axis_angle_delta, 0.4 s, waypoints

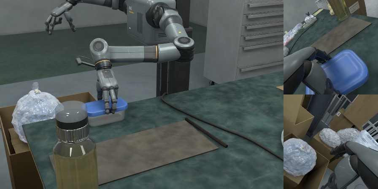R 539 24 253, 0 0 -100, 100 0 0, 96, tips 17 -13 122, 29 106 124, 6 107 125, -13 40 67. L 519 525 65, 7 3 -100, 1 -100 -3, 95, tips 17 8 123, 29 -104 124, 6 -102 124, -13 -40 60. Camera 924 1639 623, -41 -82 -40, -89 45 0

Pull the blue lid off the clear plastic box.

right position: -0.1 4.1 -1.8; rotation: 0.98 0.12 0.17 9.9; thumb: 0.0 0.0 0.0; ring: 0.0 0.0 0.0
left position: -0.1 -0.3 2.0; rotation: 0.07 -0.02 -1.00 3.2; gripper: 7.9; thumb: 0.0 -1.9 0.3; index: -0.1 1.0 0.2; middle: 0.0 1.1 0.0; ring: 0.0 0.0 -0.3
